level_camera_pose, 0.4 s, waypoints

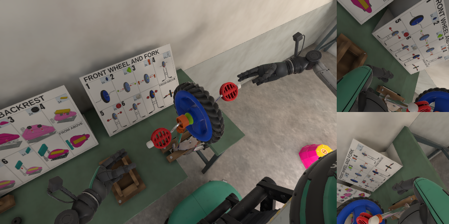R 358 515 505, -83 0 -55, -39 71 59, 96, tips 15 -12 123, 24 106 124, 6 106 125, -10 40 66, -22 39 59. L -100 580 188, 81 -1 58, 41 -70 -58, 96, tips 15 12 123, 24 -106 124, 7 -107 125, -10 -40 66, -21 -39 59. Base. Camera 804, 5 84 54, 100 -5 0
R590629376417500445461571559096t500500500i500500500m500500500r500500500l500500500 L475645297581499558541430442096t500500500i500500500m500500500r500500500l500500500 B500500500

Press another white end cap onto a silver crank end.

done
